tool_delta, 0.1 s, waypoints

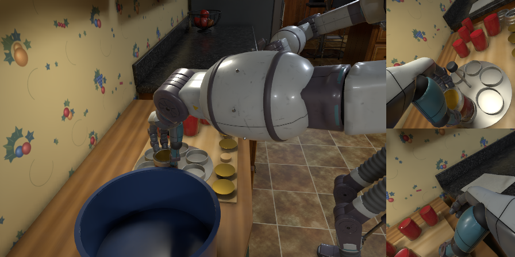R 107 427 1145, -66 58 -48, -59 0 81, 78, tips 21 9 153, 29 107 154, 6 107 154. L -89 435 625, -7 100 0, 50 4 -86, 58, tips 22 -18 153, 34 -94 154, 9 -97 155. Base. Camera 551, -2 50 87, 100 4 0

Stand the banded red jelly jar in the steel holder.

R500500500500500500501t500500500i500500500m500500500 L500500501500500500486t500496500i500501500m500501500 B500500500
